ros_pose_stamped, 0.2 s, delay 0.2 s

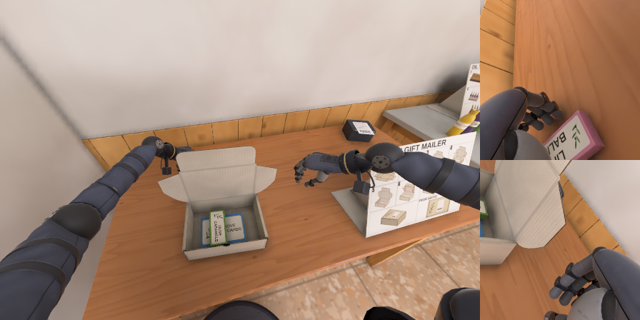R 459 -270 933, 14 15 -98, 65 73 20, 14, tips 15 32 125, 21 61 126, 4 61 126, -12 62 122, -27 63 109. L 710 142 797, 25 8 -97, -31 95 0, 75, tips 15 -2 124, 21 -92 125, 4 -92 125, -12 -92 122, -28 -93 108. Base. Head -8 44. Camera 131 -12 1379, 71 -10 -70, -14 -99 0
right_pose: {position: {x: 0.4594, y: -0.2697, z: 0.9329}, orientation: {x: 0.356, y: 0.929, z: 0.096, w: 0.038}}
right_gripper: {position: 0.0136}
right_thumb: {thumb_x: 0.0148, thumb_y: 0.0323, thumb_z: 0.1249}
right_index: {index_x: 0.0212, index_y: 0.0610, index_z: 0.1256}
right_middle: {middle_x: 0.0044, middle_y: 0.0609, middle_z: 0.1256}
right_ring: {ring_x: -0.0124, ring_y: 0.0616, ring_z: 0.1216}
right_little: {little_x: -0.0273, little_y: 0.0634, little_z: 0.1093}
left_pose: {position: {x: 0.7105, y: 0.1422, z: 0.7966}, orientation: {x: -0.154, y: 0.979, z: 0.021, w: 0.129}}
left_gripper: {position: 0.0746}
left_thumb: {thumb_x: 0.0149, thumb_y: -0.0020, thumb_z: 0.1243}
left_index: {index_x: 0.0209, index_y: -0.0917, index_z: 0.1253}
left_middle: {middle_x: 0.0039, middle_y: -0.0916, middle_z: 0.1253}
left_ring: {ring_x: -0.0122, ring_y: -0.0918, ring_z: 0.1217}
left_little: {little_x: -0.0279, little_y: -0.0932, little_z: 0.1078}
base: {forward: 0.0000, left: 0.0000, turn_left: 0.000}
head: {pan: -0.138, tilt: 0.768}

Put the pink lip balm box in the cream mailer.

right_pose: {position: {x: 0.4595, y: -0.2695, z: 0.9330}, orientation: {x: 0.356, y: 0.929, z: 0.095, w: 0.037}}
right_gripper: {position: 0.0137}
right_index: {index_x: 0.0212, index_y: 0.0612, index_z: 0.1256}
right_middle: {middle_x: 0.0044, middle_y: 0.0603, middle_z: 0.1252}
right_little: {little_x: -0.0273, little_y: 0.0632, little_z: 0.1092}
left_pose: {position: {x: 0.7111, y: 0.1415, z: 0.7957}, orientation: {x: -0.154, y: 0.979, z: 0.021, w: 0.129}}
left_gripper: {position: 0.0536}
left_thumb: {thumb_x: 0.0149, thumb_y: -0.0140, thumb_z: 0.1243}
left_index: {index_x: 0.0208, index_y: -0.0796, index_z: 0.1253}
left_middle: {middle_x: 0.0039, middle_y: -0.0796, middle_z: 0.1253}
left_ring: {ring_x: -0.0122, ring_y: -0.0798, ring_z: 0.1217}
left_little: {little_x: -0.0279, little_y: -0.0822, little_z: 0.1088}
base: {forward: 0.0001, left: 0.0000, turn_left: 0.000}
